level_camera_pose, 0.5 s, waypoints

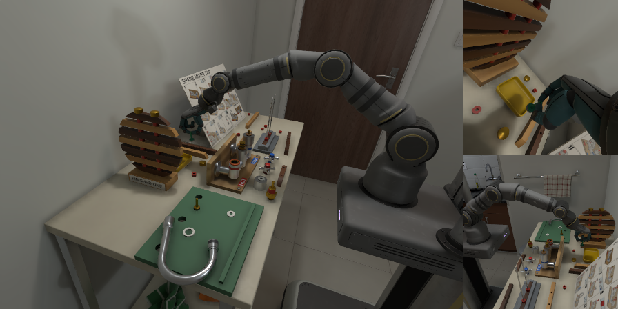R -117 376 796, 1 100 -1, -97 1 26, 0, tips 15 31 90, 16 47 91, 5 37 57. Base. Camera 493, 3 49 87, 100 -6 0
R471594449501600499403501526000t500500500i500500500m500500500 B500500500

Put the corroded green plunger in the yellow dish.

R465607453500600500405500530000t500501499i500499499
